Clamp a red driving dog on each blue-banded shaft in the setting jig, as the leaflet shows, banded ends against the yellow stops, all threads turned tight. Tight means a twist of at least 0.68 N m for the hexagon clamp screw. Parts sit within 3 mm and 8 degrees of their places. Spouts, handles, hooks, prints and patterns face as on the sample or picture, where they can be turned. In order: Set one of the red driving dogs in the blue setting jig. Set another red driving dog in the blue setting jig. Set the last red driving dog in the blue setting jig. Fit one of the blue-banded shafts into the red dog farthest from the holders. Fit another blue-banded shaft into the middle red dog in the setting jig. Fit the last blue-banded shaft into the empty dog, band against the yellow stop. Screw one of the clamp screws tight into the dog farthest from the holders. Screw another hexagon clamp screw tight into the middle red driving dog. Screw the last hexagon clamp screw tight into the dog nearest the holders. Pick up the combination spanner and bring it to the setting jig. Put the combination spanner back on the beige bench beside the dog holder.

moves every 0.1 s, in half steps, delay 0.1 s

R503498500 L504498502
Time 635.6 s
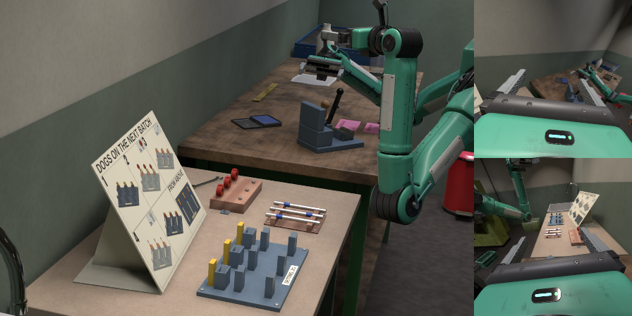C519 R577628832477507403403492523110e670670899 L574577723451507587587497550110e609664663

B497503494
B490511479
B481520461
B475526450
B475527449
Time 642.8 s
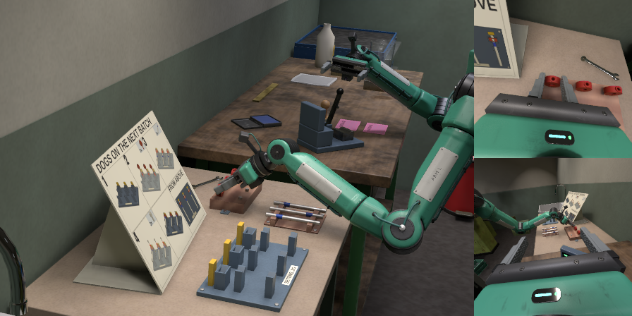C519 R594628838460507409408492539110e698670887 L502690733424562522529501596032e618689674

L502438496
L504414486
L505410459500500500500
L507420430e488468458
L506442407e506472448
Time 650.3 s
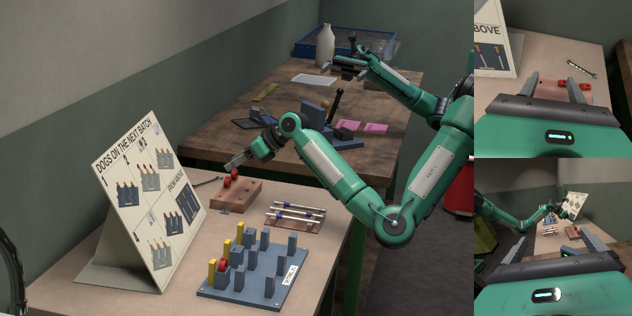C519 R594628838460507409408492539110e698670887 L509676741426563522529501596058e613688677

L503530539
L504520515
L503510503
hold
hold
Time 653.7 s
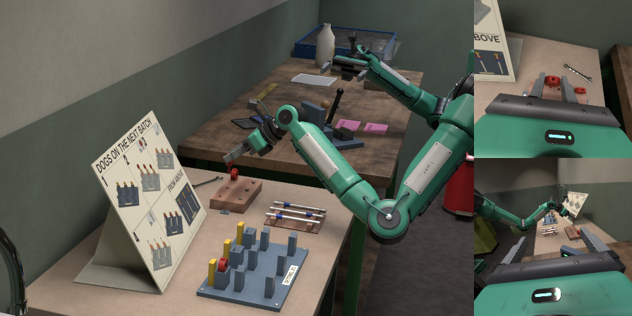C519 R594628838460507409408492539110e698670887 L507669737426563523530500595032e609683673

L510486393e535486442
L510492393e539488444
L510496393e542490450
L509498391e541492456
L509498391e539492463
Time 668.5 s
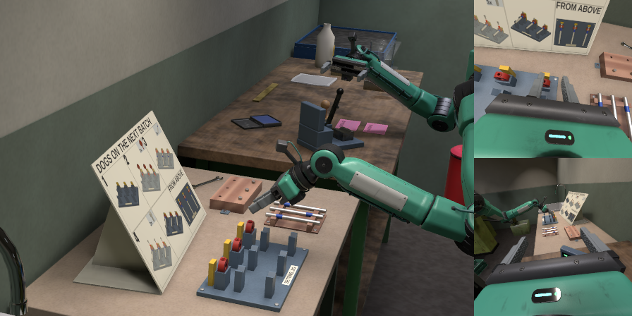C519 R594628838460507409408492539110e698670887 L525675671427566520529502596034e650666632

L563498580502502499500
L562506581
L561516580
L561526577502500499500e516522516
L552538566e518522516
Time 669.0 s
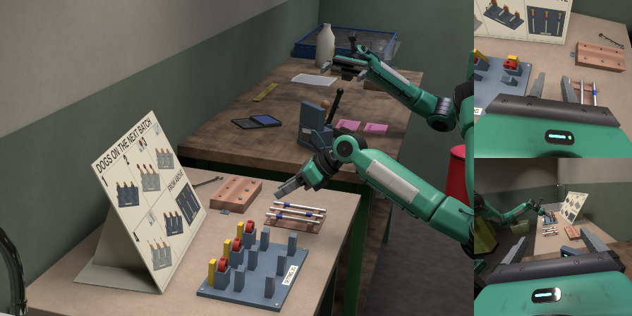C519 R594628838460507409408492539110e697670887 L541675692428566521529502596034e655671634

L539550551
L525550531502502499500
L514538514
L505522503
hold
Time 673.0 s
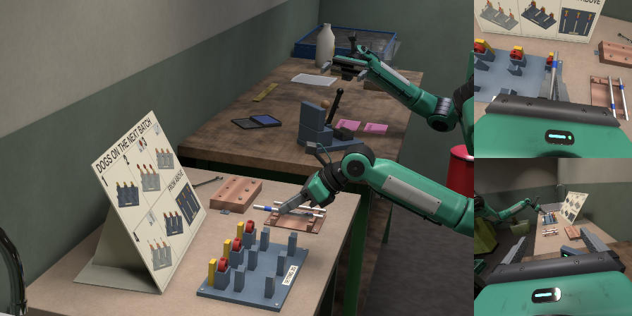C519 R594628838460507409408492539110e697670887 L539674658428566521529500596010e666665629

L477496397
L480498397
L480500397
L477502397
L478506398
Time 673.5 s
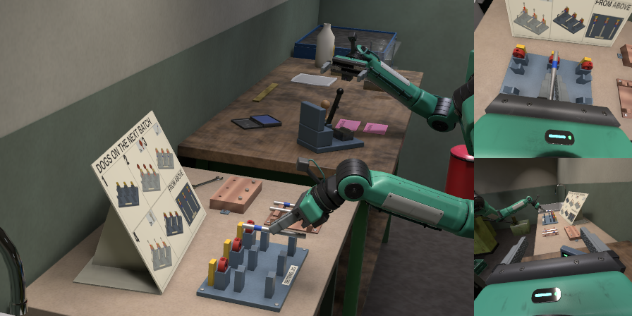C519 R594628838460507409408492539110e698670887 L532674630428566521529500596010e662661627

L482514409
L486522423
L492522452
L497520477
L502510493
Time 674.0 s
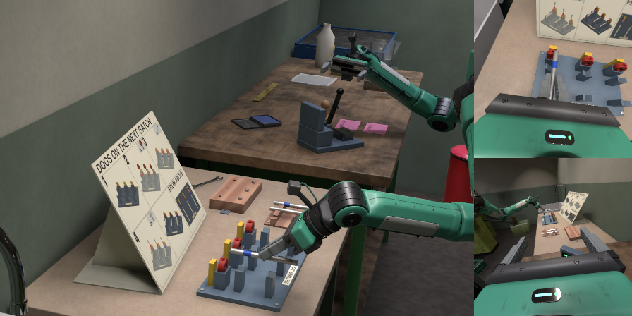C519 R594628838460507409408492539110e698670887 L527679608428566521529500596010e654658626

hold
hold
hold
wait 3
L501508502
L498518501
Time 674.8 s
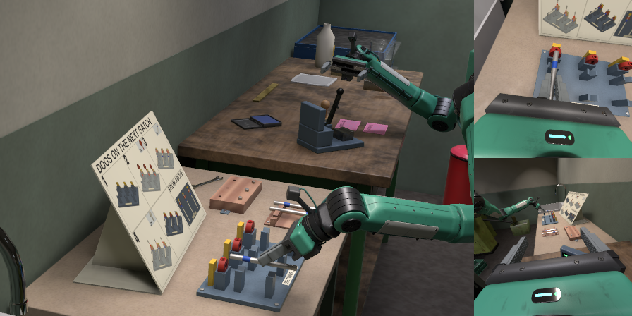C519 R594628838460507409408492539110e698670887 L527681607428567521529501596010e653659626

L496526501501500502500
L494528502
L488520505
L482506507
L478498508
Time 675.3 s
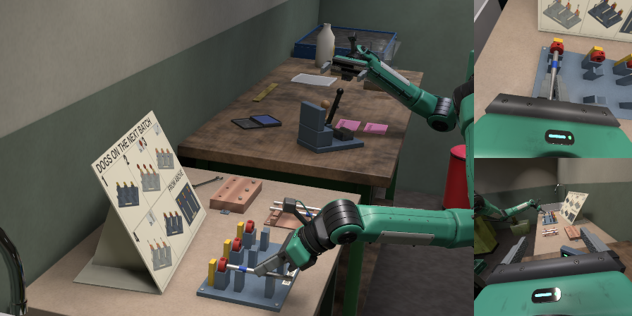C519 R594628838460507409408492539110e698670887 L525687608428566521529500596010e652661628

L477498506
L482498507
L488498505
hold
L500498500
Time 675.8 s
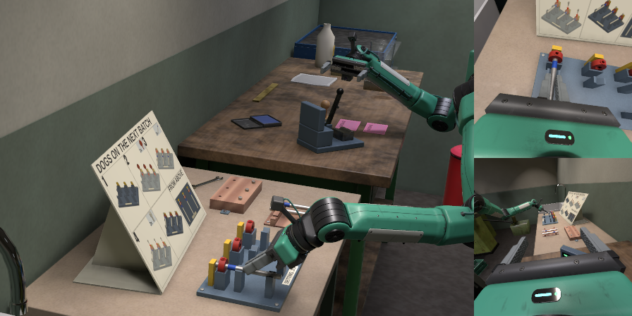C519 R594628838460507409408492539110e698670887 L519687610428566521529500596010e647659628

hold
hold
L500498500500500500524
hold
L501498502
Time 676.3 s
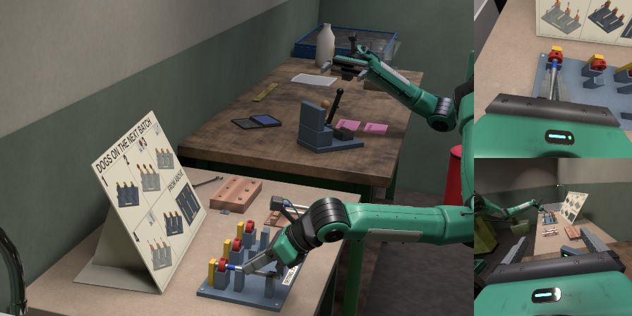C519 R594628838460507409408492539110e698670887 L519688610428566521529500596021e646659628

hold
L504494502
L503484500
L504470505
L509448521
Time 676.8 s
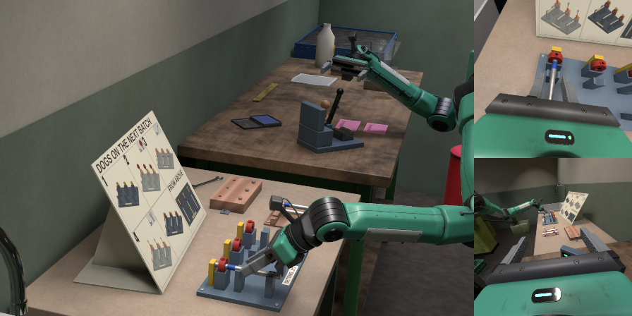C519 R594628838460507409408492539110e698670887 L519687610428566521529500596034e646659628

L516436541
L525442571
L534460594
L538478606
L537488607499502498500
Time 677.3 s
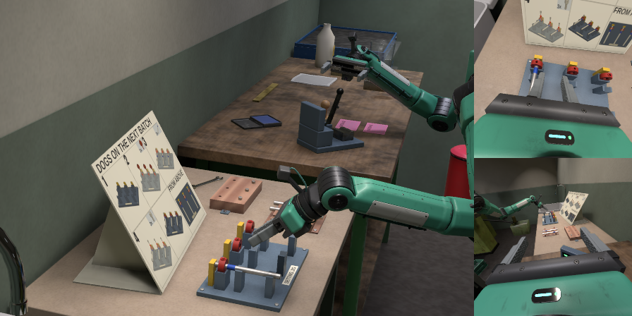C519 R594628838460507409408492539110e698670887 L523674624428566521529501596034e653657626

L535496608
L536500610
L536500610
L538502609
L538502609
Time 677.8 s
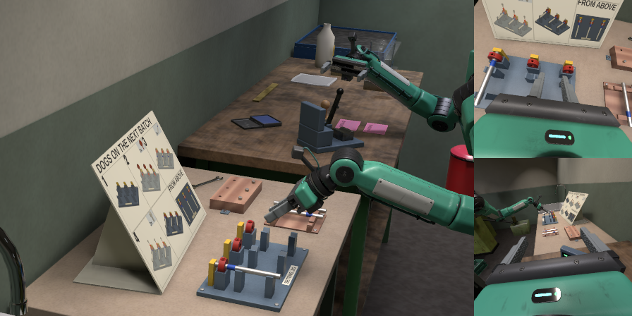C519 R594628838460507409408492539110e697670887 L533673652429567521529501596034e661661627

L538502609502500499500
L537500607500500497500
L537500607
L535500608
L538502609
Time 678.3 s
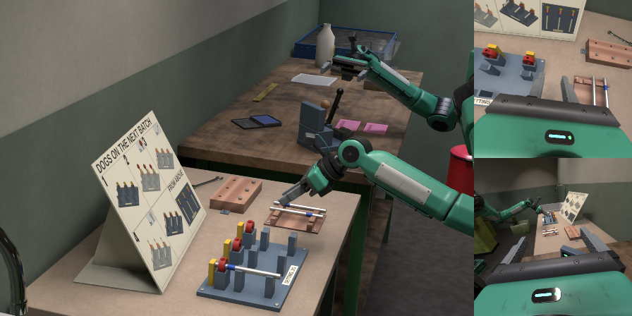C519 R594628838460507409408492539110e697670887 L543674681429568520529501596034e661665629

L537502607e461508509
L537506607
L537514607499502498500
L536524603
L530540587
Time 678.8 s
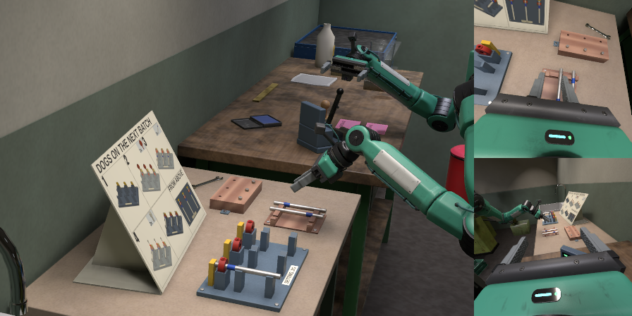C519 R594628838460507409408492539110e697670887 L552676709430568520529501596034e651669633

L526550566
L516546538
L508534516502500499500e505512509
L503518503
hold
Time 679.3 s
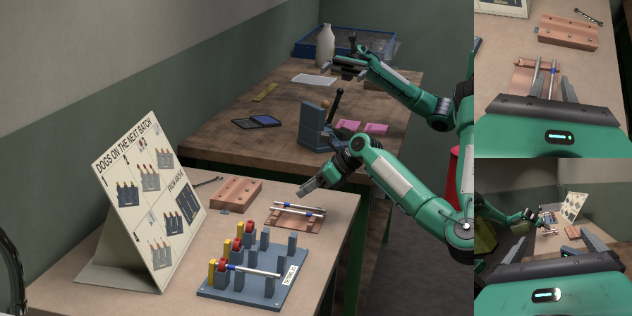C519 R594628838460507409408492539110e697670887 L557687724430568520529501596034e647675639

L503498500
hold
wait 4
L502510499
L502524499
L502536499
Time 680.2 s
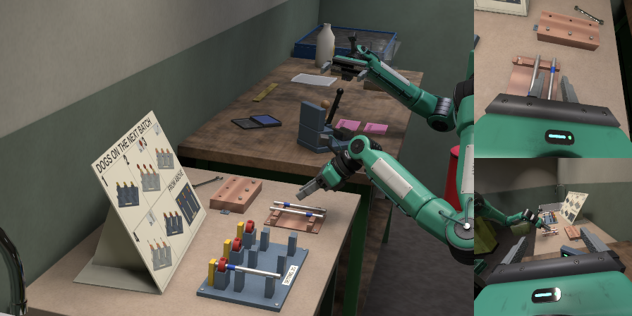C519 R594628838460507409408492539110e697670887 L557689724430569521529501596034e648675639

L503538500501500502500
L503524500
L504508499
hold
L503498500
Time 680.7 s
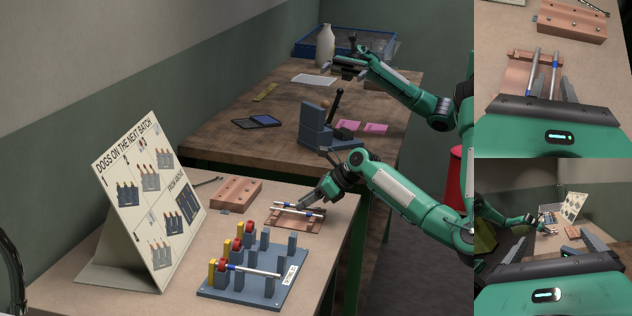C519 R594628838460507409408492539110e697670887 L557697724430568521529501596034e652678640

L500498500500500500466
hold
hold
hold
L503496500
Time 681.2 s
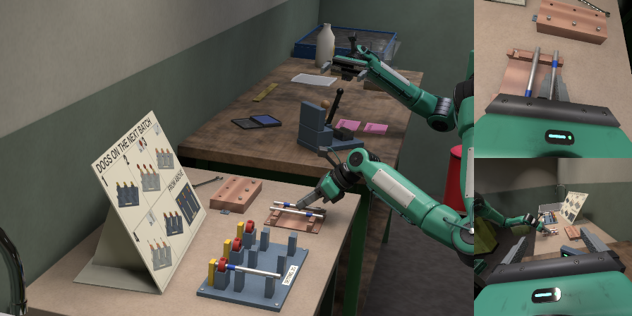C519 R594628838460507409408492539110e697670887 L557697724430568521529501596010e652678640

L503484500
L503468497
L500442490e473476483
L498422478
L493418454500502500500
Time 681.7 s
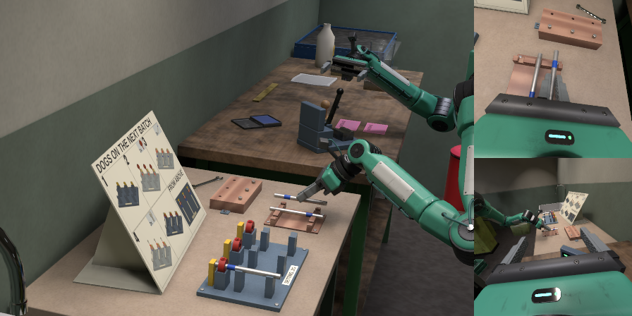C519 R594628838460507409408492539110e697670887 L557688722430568521529501596010e649676639

L485428429
L480448407
L477466397
L479482393e553482482
L478490391e547482485
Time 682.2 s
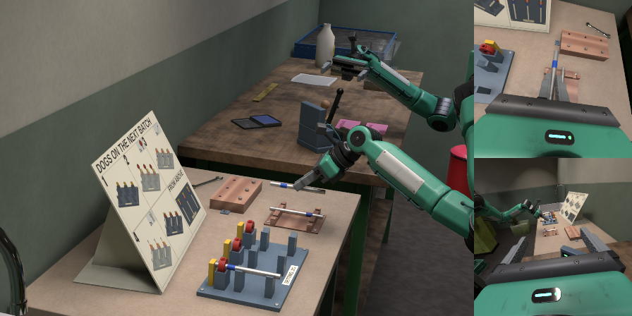C519 R594628838460507409408492539110e697670887 L551674701430568522530500595010e655667631

L476494393e539484488
L476498393e532486492
L478498391e525486492
L479498390e516486492
L478498391
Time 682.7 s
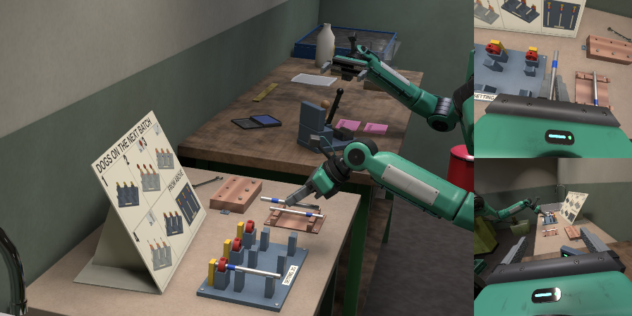C519 R594628838460507409408492539110e697670887 L544674672430568522530500595010e665662627

L478500391
L478502391
L477506394
L479514403
L482522416
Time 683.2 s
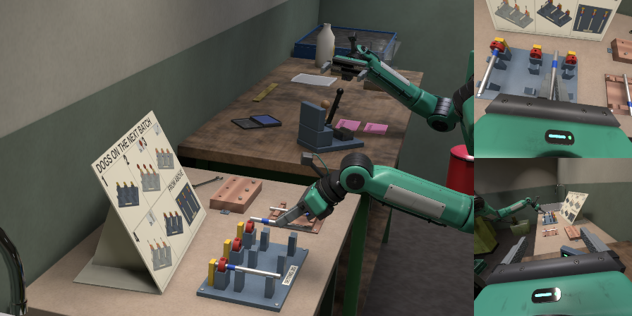C519 R594628838460507409408492539110e697670887 L537676643430568522530500595010e666660626

L491524445
L497522474
L501512492
hold
hold
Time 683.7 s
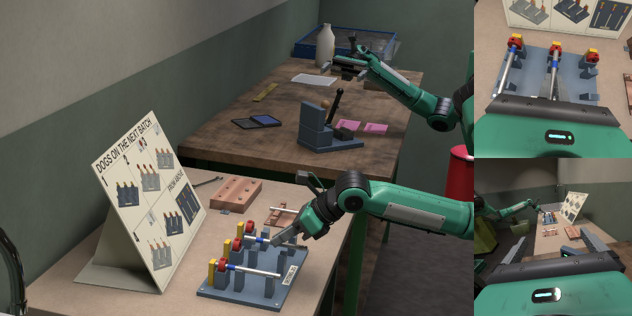C519 R594628838460507409408492539110e697670887 L535682633430568522530500595010e665660626

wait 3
L500506503
L498516504
L497524503500498500500
L494526502
L488516505
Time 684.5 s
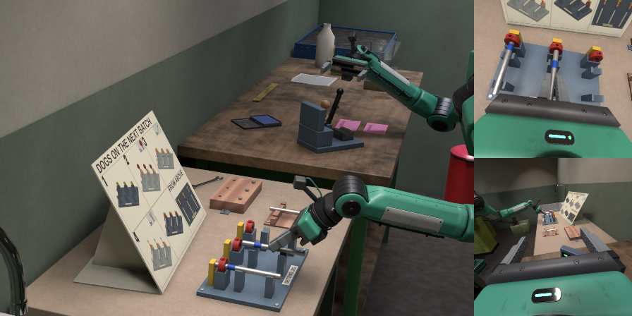C519 R594628838460507409408492539110e697670887 L534686633430569521529500596010e664661627

L481504508
L478496508
L478496508
L484496506
L490496503
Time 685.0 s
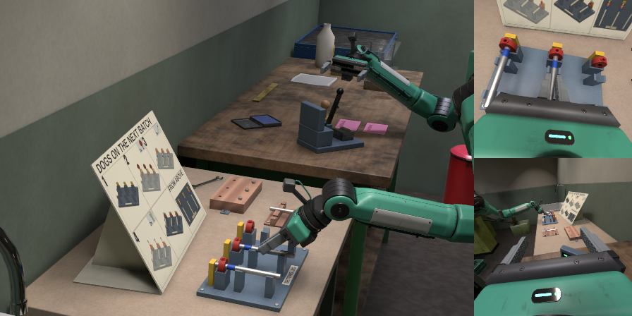C519 R594628838460507409408492539110e697670887 L528688635430569521529500596010e659661627

L497498503
hold
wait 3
L501496502500500500524
hold
hold
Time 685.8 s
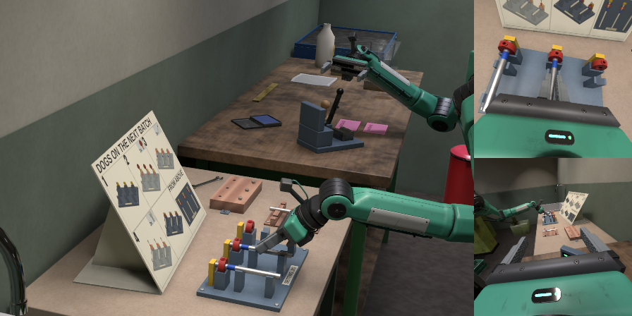C519 R594628838460507409408492539110e697670887 L527688635430569521529500596012e658661627

L503498500
L503496500
L503488500
L503476500
L503460500
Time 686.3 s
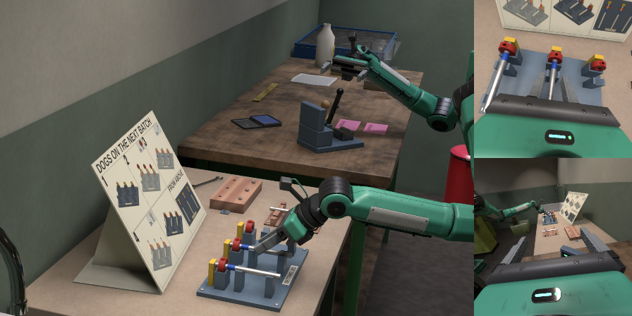C519 R594628838460507409408492539110e697670887 L527686636430569521529500596034e657661627

L503448500
L503454503
L503466500494506502500
L504482499468532511500
L504490499438560520500
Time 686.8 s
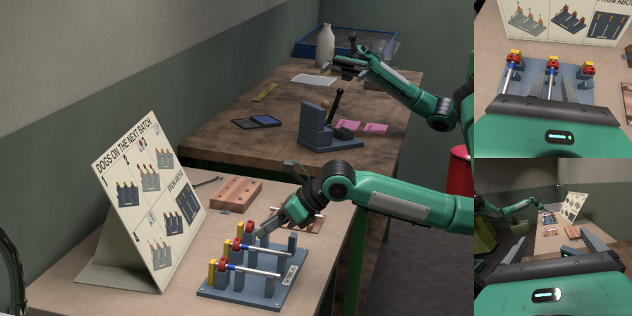C519 R594628838460507409408492539110e697670887 L527677635430569521533505594034e656658625

L506494501423574522500
L506494501420576522500e502484493
L506494501418576523500e500498500
L506494501418578523500
L506494501420578522500e499500498
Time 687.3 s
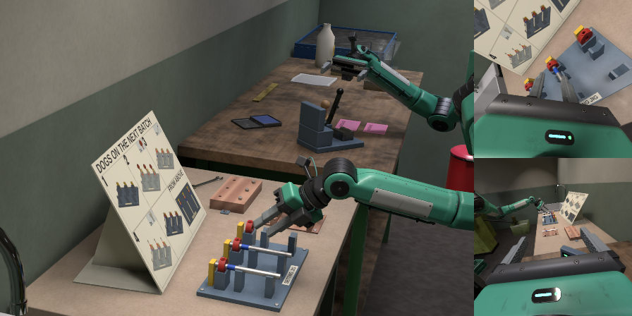C519 R594628838460507409408492539110e698670887 L527676635430568520571564530034e658654623

L504494499420578522500e497506503
L506494498420578522500
L506492501424572521500e503494497
L509490511452548514500e498508504
L509490524478522502500e495514507
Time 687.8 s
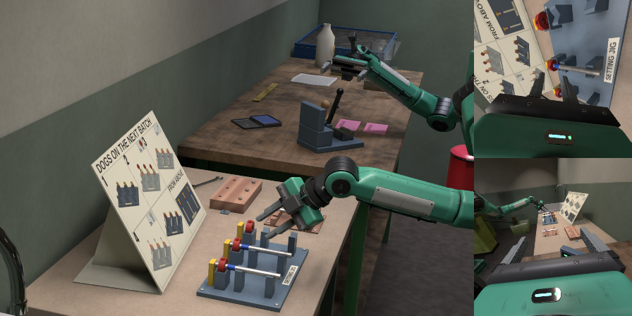C519 R594628838460507409408492539110e697670887 L528675635430569521545565439034e658653623

L513490544485512494500
L521494563480516488500
L526498572477520485500e477488498
L526500575476520484500e470494501
L524500576478522482500e465480495
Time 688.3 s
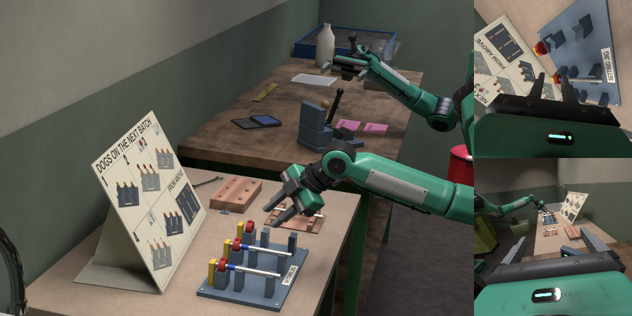C519 R594628838460507409408492539110e698670887 L533674649439577518539549422034e656652623

L524502576478524482500e461466491
L527504576479526481500e456484500
L527502576480526483500e451486504
L527500576480526483500
L526502575482526481500
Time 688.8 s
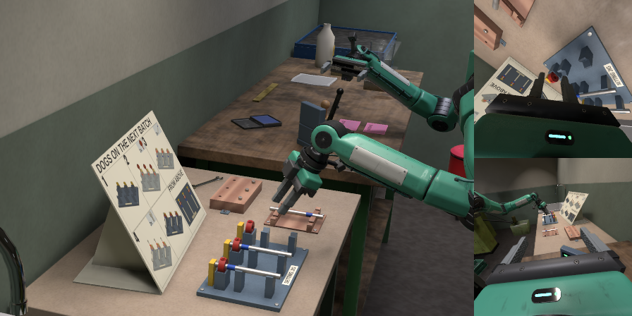C519 R594628838460507409408492539110e698670887 L539675669456589513525526407034e646648623

L527502576483526480500
L527502576483528480500
L527502574485528481500
L527504574486528480500
L527508576488528479500
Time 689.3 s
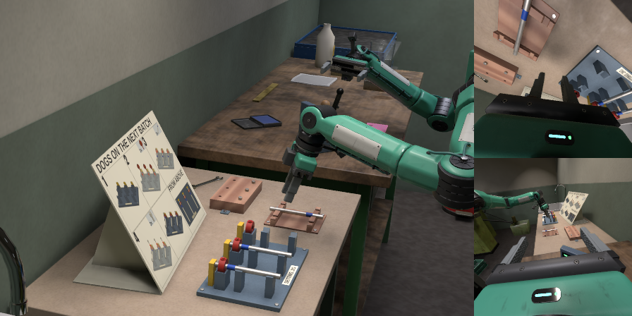C519 R594628838460507409408492539110e698670887 L546676689474596507504508400034e630635623

L526510575491528479500
L527516574491528479500
L526524569491528479500
L523536562493526479500
L520546549496522483500
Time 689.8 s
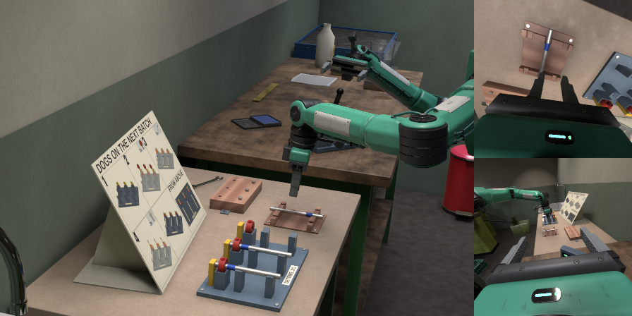C519 R594628838460507409408492539110e698670887 L552681708494600500479499402034e610616631

L514542530498514491500
L509530514500506497500e475470523
L505514503e487478513
hold
hold
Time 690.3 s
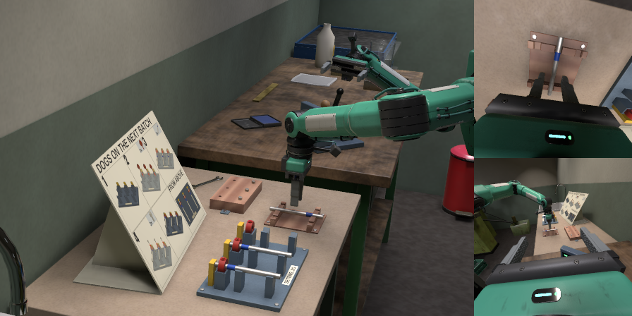C519 R594628838460507409408492539110e698670887 L554690713501600499471500404034e600605639

hold
hold
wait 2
L502510499
L502524499
L502536499
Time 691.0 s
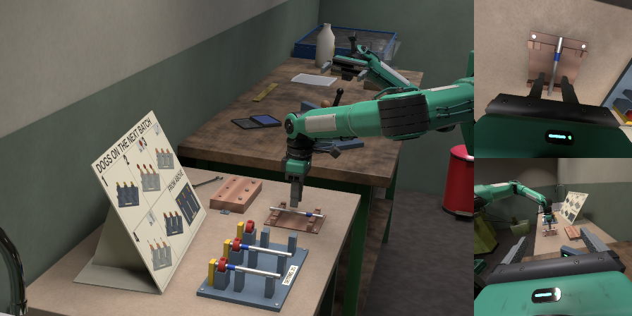C519 R594628838460507409408492539110e698670887 L554692713500600499471500404034e600605639

L503538497
L503524497e486484514
Le490484510
L503498500
hold
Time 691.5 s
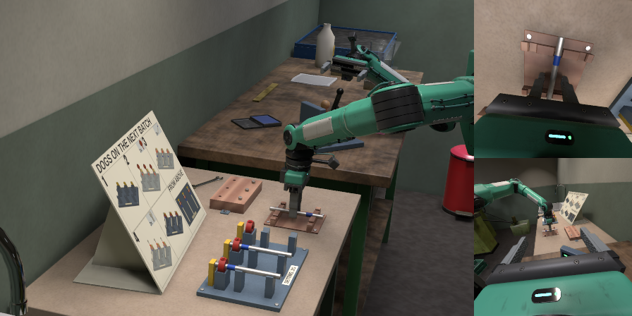C519 R594628838460507409408492539110e698670887 L554698713500600499471500404034e597602642

hold
L503498500500500500466
hold
L503496500
hold
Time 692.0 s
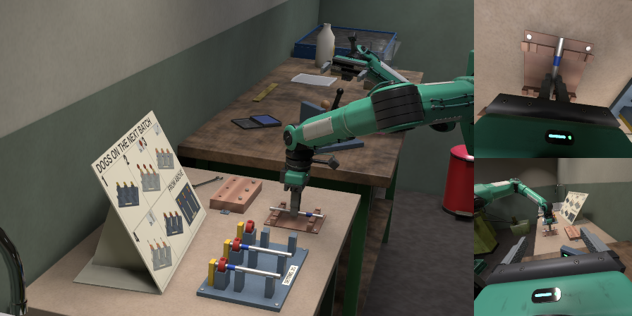C519 R594628838460507409408492539110e698670887 L554698713501600499471500404011e597602642

L503494500
L503488500
L503476500
L503456500
L503440500
L503432500
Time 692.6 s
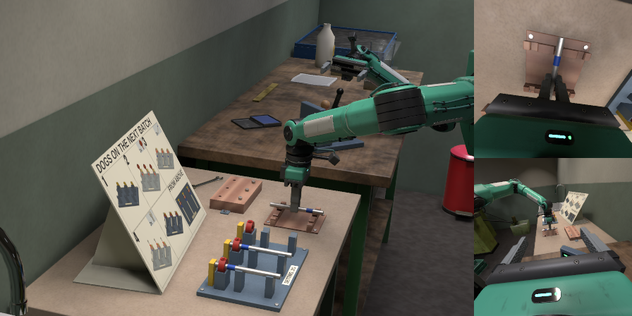C519 R594628838460507409408492539110e698670887 L554694713501600499471500404010e599603640

L503434500
L503450500
L503468500500492500500
L503482500500454500500
L503490500498412501500
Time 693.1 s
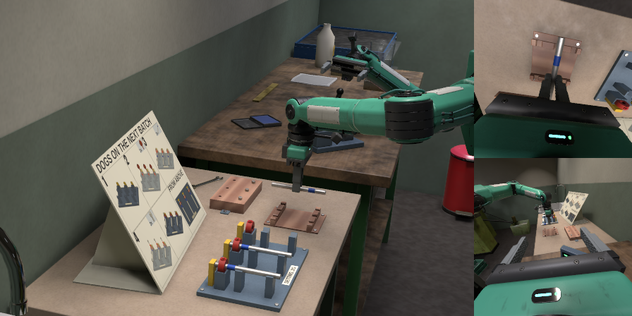C519 R594628838460507409408492539110e698670887 L554681713501600500473500404010e603606636

L503494500498390501500
L503492500500386500500
L503490500500386500500e497498503
L503492500500386500500e497500503
L503494500500386500500
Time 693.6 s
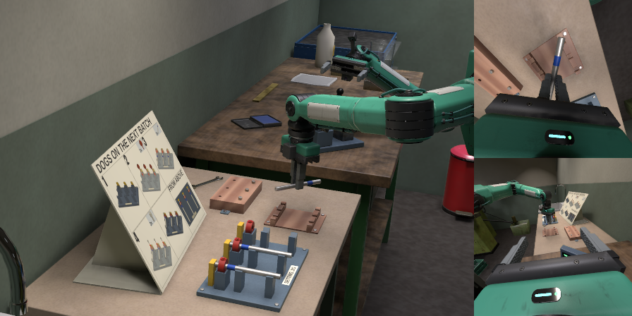C519 R594628838460507409408492539110e698670887 L554679713501600499561499421010e603605636

L503492500500388500500
L503492500498388501500
L504492499498386501500
L504492499498386501500
L503492497500394500500
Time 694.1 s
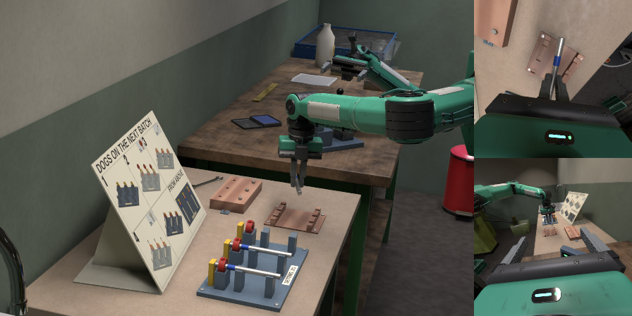C519 R594628838460507409408492539110e697670887 L554678713500600499599500512010e603606636

L501490489501430502500
L500488474500468500500
L495488447500480500500e531562475
L490490422500474500500
L489496405498468501500
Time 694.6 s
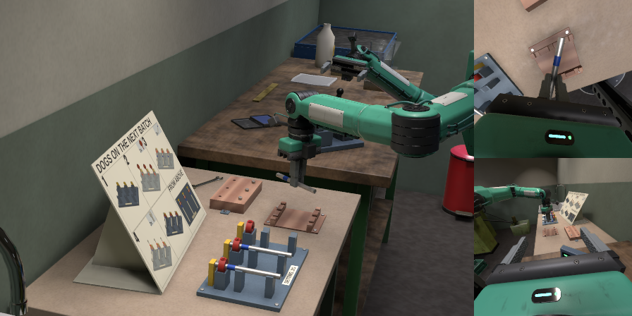C519 R594628838460507409408492539110e698670887 L552676707500600500577500563010e608614633

L487496399498466501500
L487498396497464500500
L487500396497462500500e541544490
L486504398498462501500
L486506398498464501500
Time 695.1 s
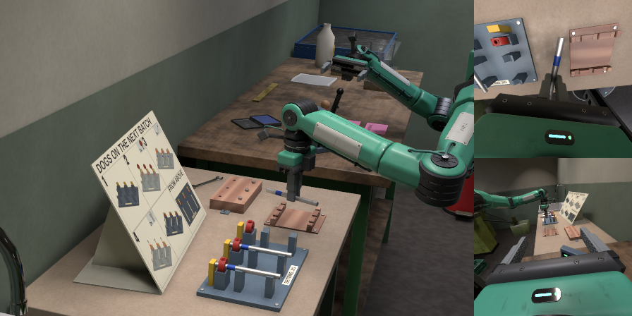C519 R594628838460507409408492539110e698670887 L548676681501600500553500585010e622637627

L486516405498468501500
L489524418498474501500
L492526447498486501500
L497520474
L501510492
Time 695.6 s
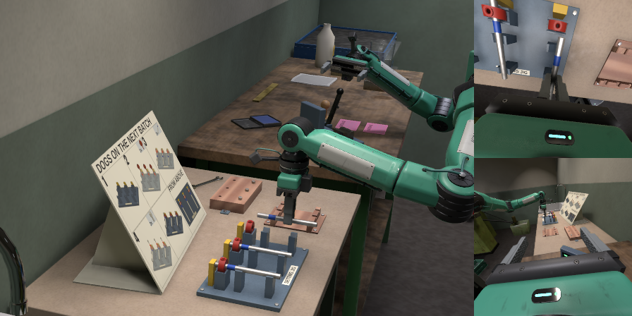C519 R594628838460507409408492539110e698670887 L545682659500600500530500595010e630644626

L502502499500500500500
hold
hold
hold
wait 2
L501504502
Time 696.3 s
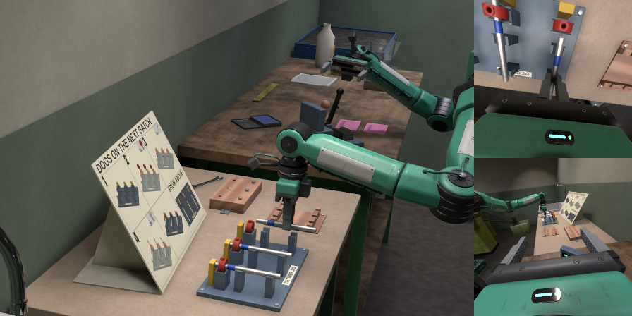C519 R594628838460507409408492539110e698670887 L544684658501600500530500596010e630644626

L497514503
L497522503
L494524502498498501500
L488516505
L481502508
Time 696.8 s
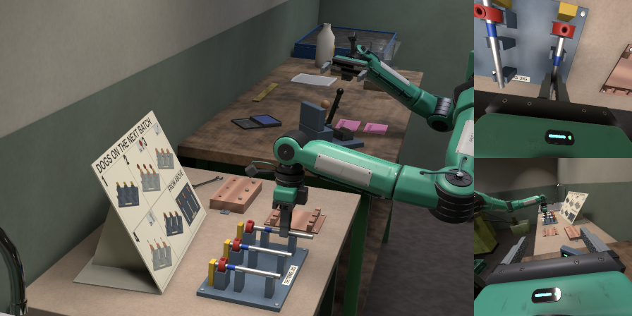C519 R594628838460507409408492539110e698670887 L543689658501600499529501596010e630644626

L476496509
L478496508
L484496506
L491496502
L497496503
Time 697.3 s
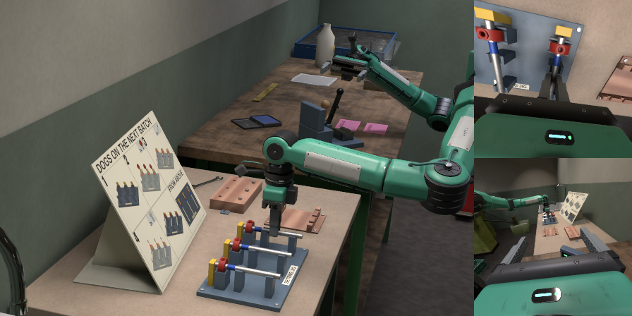C519 R594628838460507409408492539110e698670887 L537689660500600499529501596010e624640627

L501496502
hold
hold
L501496502500500500523
hold
hold
